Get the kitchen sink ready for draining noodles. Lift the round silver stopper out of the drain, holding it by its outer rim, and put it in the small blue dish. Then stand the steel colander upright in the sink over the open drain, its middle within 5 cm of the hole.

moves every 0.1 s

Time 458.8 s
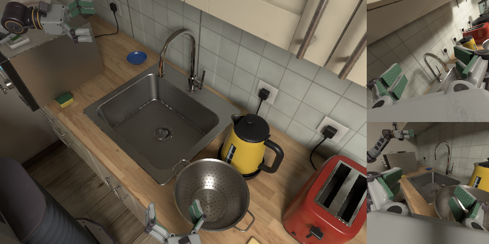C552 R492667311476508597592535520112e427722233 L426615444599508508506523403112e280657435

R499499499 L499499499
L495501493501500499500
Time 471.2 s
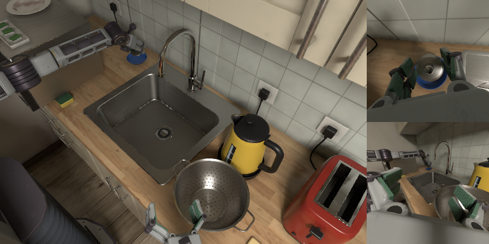C552 R493667311476508597592535520112e427722233 L441701530523574563594499466066e355655424

L497498497500500500500
hold
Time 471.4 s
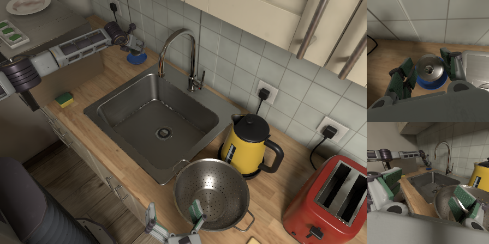C552 R493667311476508597592535520112e427722233 L441701530523574563594500466066e355654423

L497500497
L495507498501500500500
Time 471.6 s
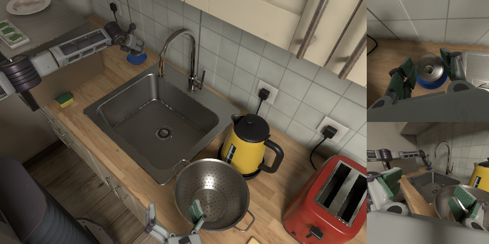C552 R493667311476508597592535520112e427722233 L441702530523574563594500466066e355654423

L493515499
L492519500501500500500
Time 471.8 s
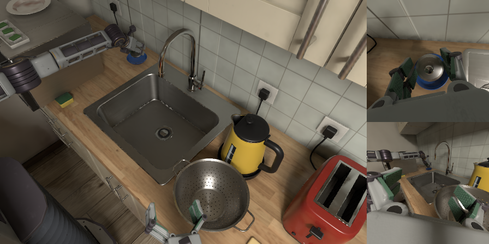C552 R493667311476507597592535520112e427722233 L441705531523574564594500466066e354656424

L494517499
L495515497
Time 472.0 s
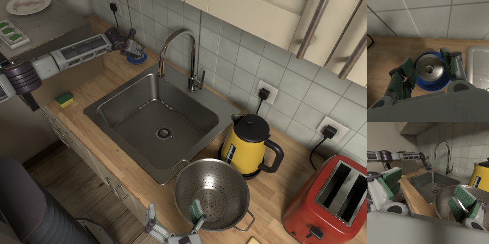C552 R492667311476508597592535520112e427722233 L440709531523573564594500466066e354658423

L496511497
L497505497
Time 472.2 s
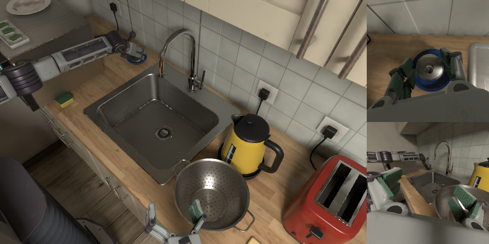C552 R493667311476508597592535520112e427722233 L440712531523573564594500466066e355659423

L497500497
hold
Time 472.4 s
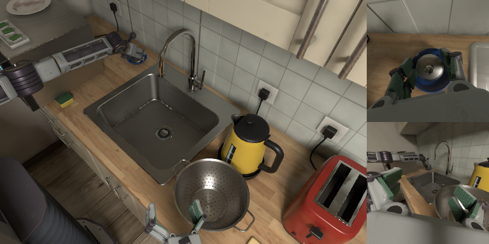C552 R493667311476508597592535520112e427722233 L440713531523573564594500466066e356659422

hold
hold
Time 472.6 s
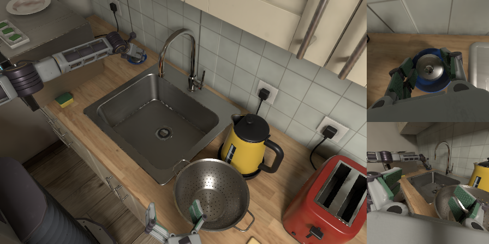C552 R493667311476508597592535520112e427722233 L440713531523573564594500466066e356659422

L496498497501500500510
L496498497501500500506
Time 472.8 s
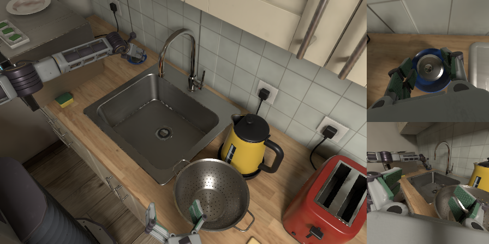C552 R493667311476508597592535520112e427722233 L440712531523573565594501466072e355659422

hold
hold
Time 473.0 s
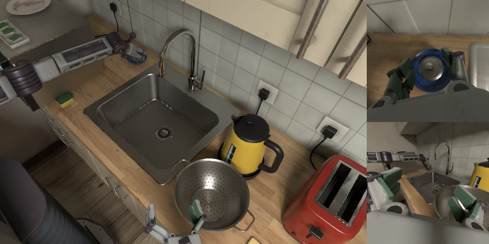C552 R492667311476508597592535520112e427722233 L440712531523573565594501466071e355660423

L497497498
L498488497
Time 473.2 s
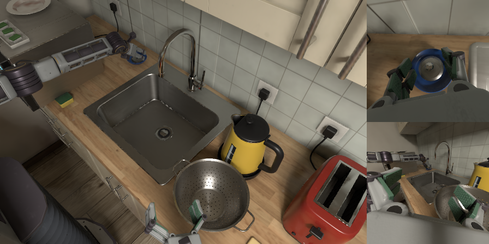C552 R493667311476508597592535520112e427722233 L440712531523573564594501466072e355659423

L501476493499499500500
L506468483497498500500
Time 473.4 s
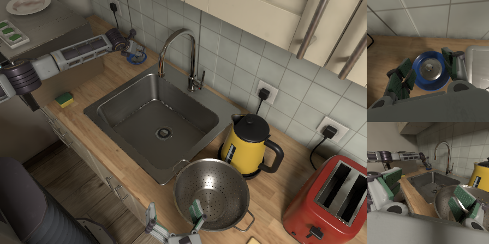C552 R493667311476508597592535520112e427722233 L441707530522574564594501467072e354658424

L512466472495497501540
L516468465493496502500
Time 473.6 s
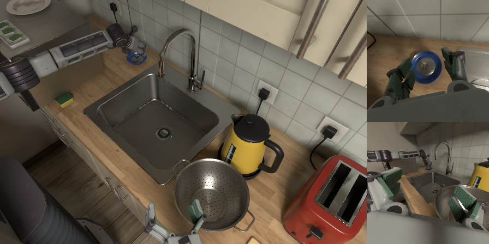C552 R492667311476508597592535520112e427722233 L444700523520576562595500469072e353656425

L517472463493496502500
L514479469494497502500
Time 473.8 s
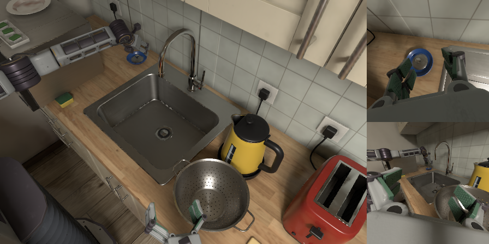C552 R493667311476507597592535520112e427722233 L448695516517579558596500472072e355653423

L508486478496498501500
L503492488
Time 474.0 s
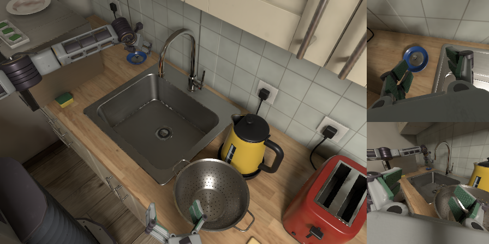C552 R493667311476507597592535520112e427722233 L450692512516581557596500473096e357651422

L498497496499499500500
hold
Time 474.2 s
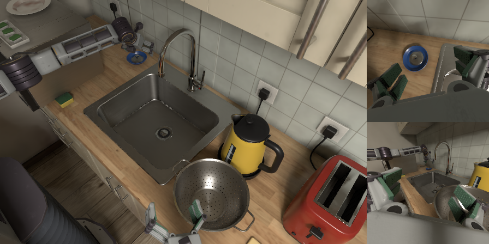C552 R492667311476508597592535520112e427722233 L450692512515581556596500473112e358651422

L497498498
hold
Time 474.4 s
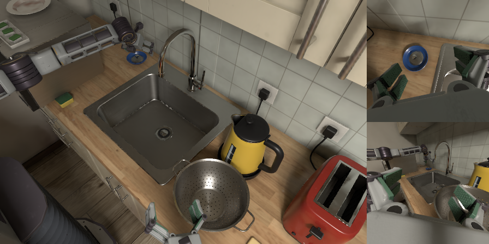C552 R493667311476508597592535520112e427722233 L450692512516581556596500473112e358651422

hold
hold
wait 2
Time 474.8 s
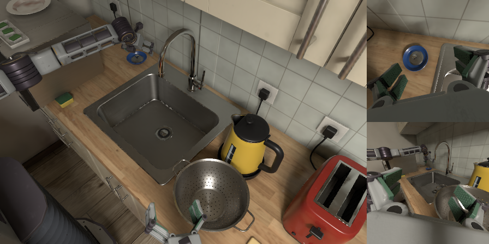C552 R493667311476508597592535520112e427722233 L450692512515581556596500473112e358651422

L496499497
hold
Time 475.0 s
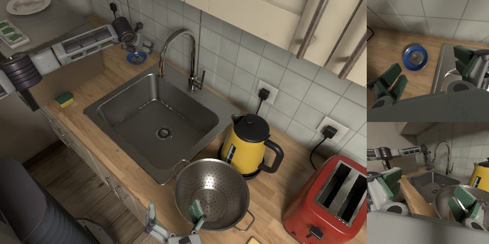C552 R493667311476508597592535520112e427722233 L450692512516581556596500473112e357651422

hold
hold
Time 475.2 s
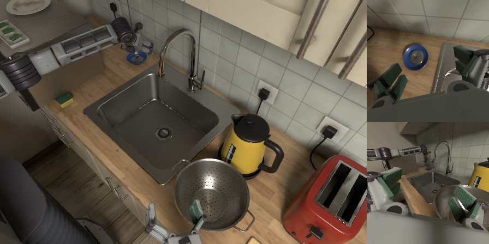C552 R492667311476508597592535520112e427722233 L450692512515581556596500473112e356651423

hold
R499501503495498497500
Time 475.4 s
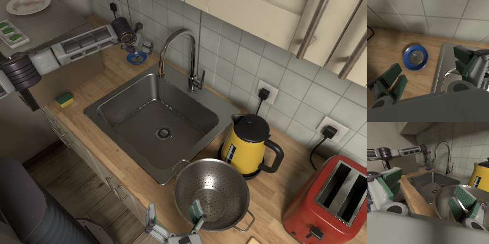C552 R493667311476508597592535520112e427722233 L450692512516581556596500473112e357651423

R498503508490496495500
R498505513484495492500
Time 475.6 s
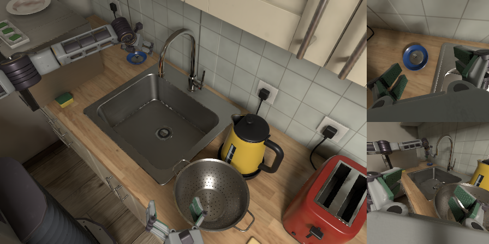C552 R492668313473518595592533520112e431720231 L450692512516581556596500473112e357651423

R499507516480493490460
R499508517479492489460 L497498499
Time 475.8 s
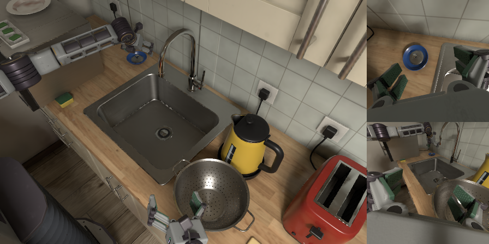C552 R493670317470534589594529521104e438714228 L450692512516581556596500473112e357651423

R499508517478493489460
R498508515478494489460
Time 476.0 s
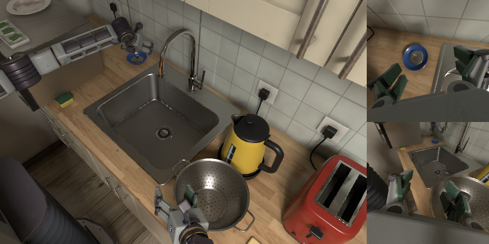C552 R493673320469551581595524521065e446707225 L450692512515581556596500473112e356651423

R498507512478494488470
R498507510479495487500e533461495
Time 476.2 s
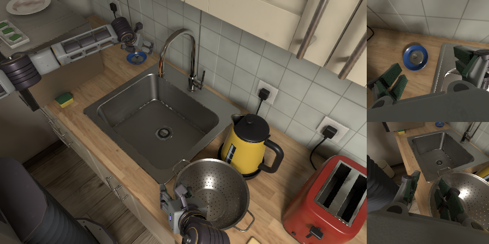C552 R493675323471565570596520522046e454699222 L450692512516581556596500473112e356651423

R498506508480496485500e530461497
R497505505480496484500e527460497
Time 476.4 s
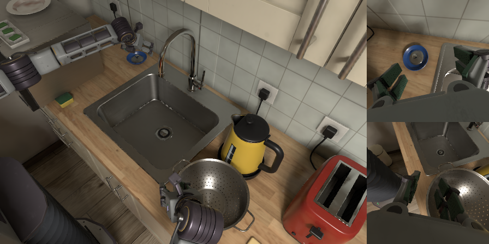C552 R493677324477578558597512522046e460691221 L450692512515581556596500473112e356651423

R497505503481497484500
R497504500482498483500
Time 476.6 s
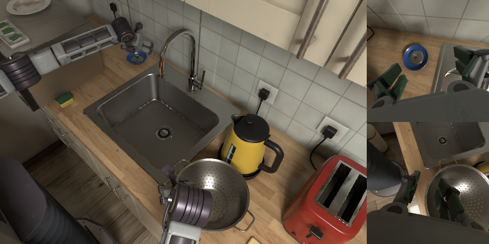C552 R493678325485588546597504523046e465683220 L450692512515581556596500473112e356651423

R497504498482499482500
R497502495483499481500e515458497
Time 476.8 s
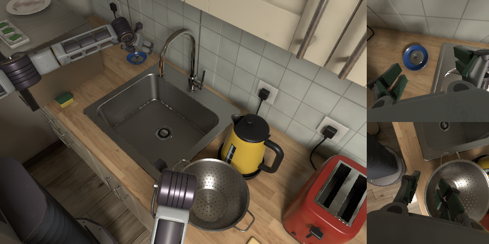C552 R492679324497594533597495524046e468675220 L450692512515581556596500473112e356651423

R497502493484500480500e511465498 Le510501493
R497501490486501480500e508477501
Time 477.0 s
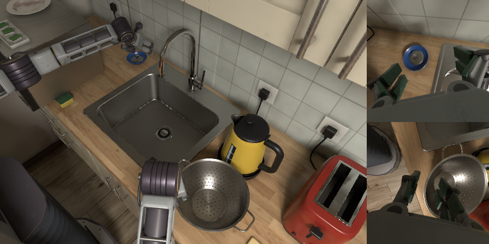C552 R492680323511597522595483525046e471666219 L450692512516581556596500473112e356651423

R496501490488501481500e507484505
R497500492491500484500e505492505
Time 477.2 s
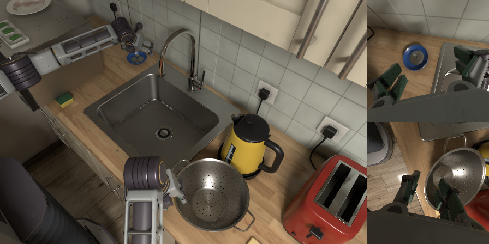C552 R492680321521596516593475526046e472662218 L450692512515581556596500473112e356652423

R498499494493500489500
R498498496497500494500
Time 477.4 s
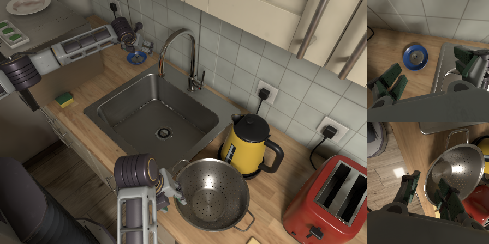C552 R492680320531595510590468528046e472661219 L450692512516581556596500473112e356652423

R498499498499500498500
hold
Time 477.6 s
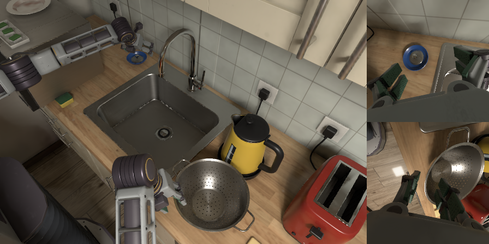C552 R492681319532594510590467528046e472661219 L450692512516581556596500473112e356652423

hold
hold
hold
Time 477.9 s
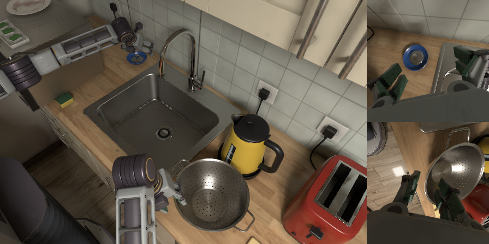C552 R491681319532594510590467528046e472661219 L450692512516581556596500473112e356652423

R497498500
R497497499
